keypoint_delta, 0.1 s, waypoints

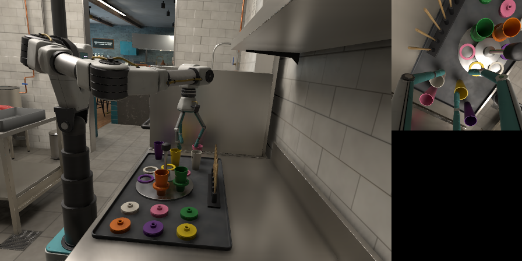R -22 322 944, 0 100 0, -100 0 6, 70, tips 0 -41 199, 36 20 200, -36 21 200. Base. Camera 462, 2 26 96, 100 -6 0

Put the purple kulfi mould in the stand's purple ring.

R454506552502501502493500501t500500500i500500500m499500500 B500500500
